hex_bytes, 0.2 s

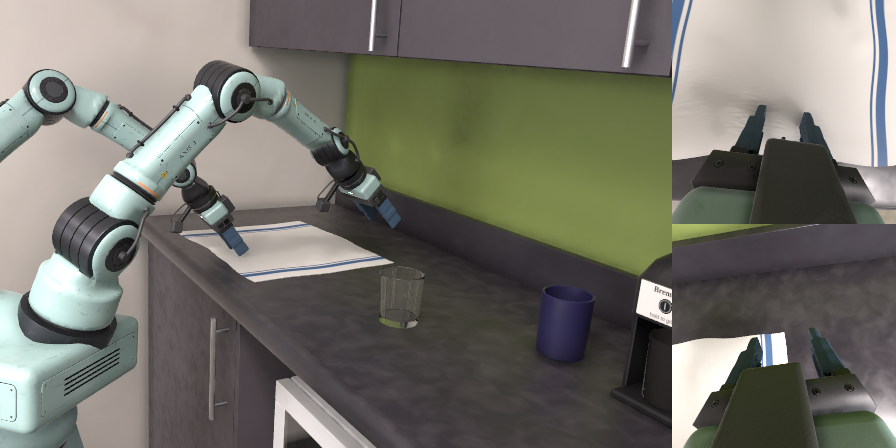R 124 355 1533, 57 71 41, 59 0 -81, 68. L -201 454 1576, 52 81 27, 46 0 -89, 50. Camera 1373, 1 24 97, 100 -6 0

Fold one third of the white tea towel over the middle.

7DD7E982F80080080046C89180273D7FF80A80177D
